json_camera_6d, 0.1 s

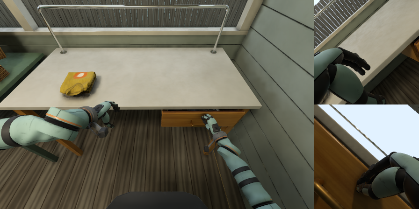R 252 76 703, -21 -25 94, -15 -95 -28, 0, tips 13 35 104, 18 43 105, 4 38 103. L -164 51 494, 19 50 84, -11 86 -49, 52, tips 13 -7 105, 18 -72 105, 3 -72 105. Base. Head 0 43. Camera 1364, 0 -64 -77
{"right": {"position": [0.252, 0.076, 0.703], "rotation": [-0.966, 0.198, -0.165, -0.145, -0.948, -0.283], "gripper": 0.000, "thumb": [0.013, 0.035, 0.104], "index": [0.018, 0.043, 0.105], "middle": [0.004, 0.038, 0.103]}, "left": {"position": [-0.164, 0.051, 0.494], "rotation": [0.974, 0.002, -0.225, -0.115, 0.864, -0.490], "gripper": 0.052, "thumb": [0.013, -0.007, 0.105], "index": [0.018, -0.072, 0.105], "middle": [0.003, -0.072, 0.105]}, "base": [0.000, 0.000, 0.000], "head": [0.000, 0.751]}

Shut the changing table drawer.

{"right": {"position": [0.253, 0.073, 0.706], "rotation": [-0.971, 0.184, -0.154, -0.124, -0.935, -0.333], "gripper": 0.000, "thumb": [0.013, 0.039, 0.103], "index": [0.018, 0.042, 0.104], "middle": [0.003, 0.040, 0.104]}, "left": {"position": [-0.164, 0.051, 0.495], "rotation": [0.975, 0.003, -0.223, -0.115, 0.864, -0.490], "gripper": 0.052, "thumb": [0.013, -0.007, 0.105], "index": [0.018, -0.071, 0.105], "middle": [0.003, -0.072, 0.105]}, "base": [0.000, 0.000, 0.000], "head": [-0.003, 0.752]}
